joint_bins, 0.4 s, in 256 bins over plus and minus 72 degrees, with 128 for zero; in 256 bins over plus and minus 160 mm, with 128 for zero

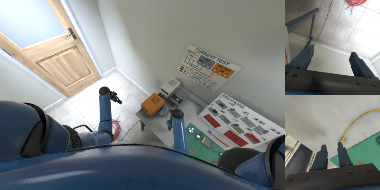R joints -4 -14 110 -3 -108 161, 306 -211 79, -19 -7 -98, 38 -92 -1, 28. L joints 17 5 97 10 -91 -43, 501 303 113, 23 -12 -97, 46 89 0, 94. Torso joints 795. Base. Camera 98 8 906, 52 6 -85, 12 -99 0

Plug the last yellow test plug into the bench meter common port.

145 128 124 129 131 139 77 128 128 128 128 128 128 255 128 128 128 128
